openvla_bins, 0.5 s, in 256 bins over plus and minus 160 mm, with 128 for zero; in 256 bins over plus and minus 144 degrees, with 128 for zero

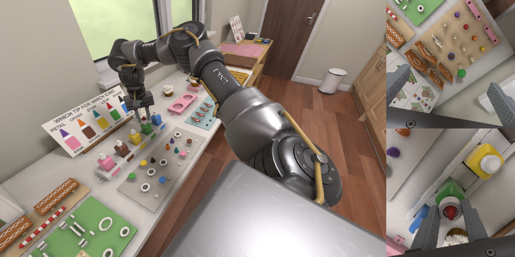R -224 -44 721, 0 74 67, -90 30 -33, 31. L -490 239 64, 0 75 66, 15 65 -74, 110. Base. Camera 554, 0 -75 -67

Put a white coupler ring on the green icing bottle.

128 128 128 128 128 128 107 128 128 128 128 128 128 255 128 128 128
